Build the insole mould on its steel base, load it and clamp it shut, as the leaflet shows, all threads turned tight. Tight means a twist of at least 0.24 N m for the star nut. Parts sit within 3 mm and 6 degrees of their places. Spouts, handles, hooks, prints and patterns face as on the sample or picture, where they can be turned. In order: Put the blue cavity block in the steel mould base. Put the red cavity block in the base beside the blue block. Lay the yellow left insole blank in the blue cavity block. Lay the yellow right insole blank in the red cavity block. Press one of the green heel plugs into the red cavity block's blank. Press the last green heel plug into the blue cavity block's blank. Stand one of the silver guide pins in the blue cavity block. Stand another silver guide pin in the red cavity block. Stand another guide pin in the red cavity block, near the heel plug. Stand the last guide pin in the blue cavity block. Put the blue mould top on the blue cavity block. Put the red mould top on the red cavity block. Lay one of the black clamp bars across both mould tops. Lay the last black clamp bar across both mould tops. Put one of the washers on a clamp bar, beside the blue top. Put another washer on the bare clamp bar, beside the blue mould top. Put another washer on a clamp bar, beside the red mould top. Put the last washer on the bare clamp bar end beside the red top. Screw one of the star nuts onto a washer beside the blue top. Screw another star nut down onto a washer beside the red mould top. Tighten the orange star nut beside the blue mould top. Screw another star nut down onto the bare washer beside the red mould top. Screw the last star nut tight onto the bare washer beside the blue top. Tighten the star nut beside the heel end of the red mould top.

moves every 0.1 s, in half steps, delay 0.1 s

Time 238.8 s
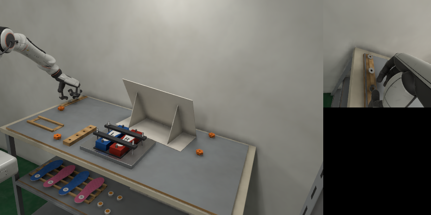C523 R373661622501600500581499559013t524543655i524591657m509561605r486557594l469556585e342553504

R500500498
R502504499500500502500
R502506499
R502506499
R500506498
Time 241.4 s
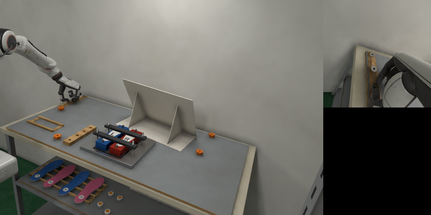C523 R373665622500600500581500559005t524546655i525583657m509562595r486558585l470557577e343555506

R516466483m500500496r499501496l500501497
R534452467m500501496r499501497l500501497
R556454445500498500500
R572466429500496500500m500502498r500502498l500501498
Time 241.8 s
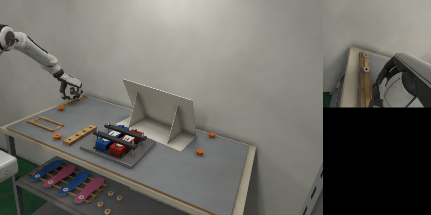C523 R380657615501600500580499559005t524546655i525583657m509563590r486559581l469559574e345548499

R579476424500494500500
R579482424500492502500
R578484424500494502500r499502499
R578484420500494500500
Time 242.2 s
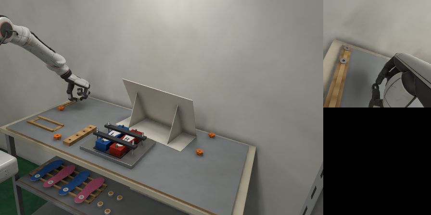C523 R399653596500600501577500564006t524546655i525583657m509564589r486561580l469559572e351539486

R576484419498494500500
R573486418498494500500
R567486415498494500500
R564486412498494500500
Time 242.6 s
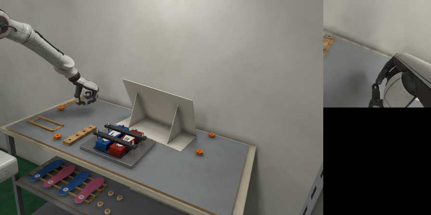C523 R414650578500600500573500568006t524546655i525583657m509564589r485561579l469559572e355533474

R563484408500496500500
R557486407500496500500
R556486402498494500500
R549486405498494500500
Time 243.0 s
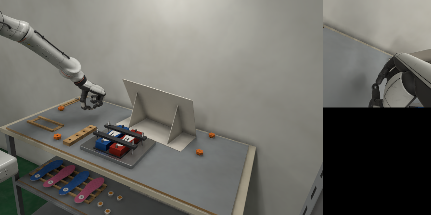C523 R426648558500600500570500571006t524546655i525583657m509564589r485561579l469559572e356528462

R545486406498494500500
R539486404498494500500
R537486406498494500500
R533488403498494500500
